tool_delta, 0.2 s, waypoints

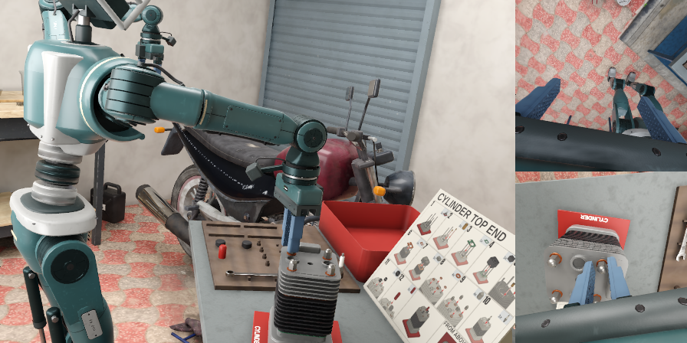R 107 386 959, 0 100 0, -32 0 95, 19. L -335 222 1822, 0 100 0, 57 0 -82, 110. Base. Camera 592, 3 26 97, 99 -12 0

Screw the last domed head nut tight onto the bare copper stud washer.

R500498501500500444508 L500500500 B500500500
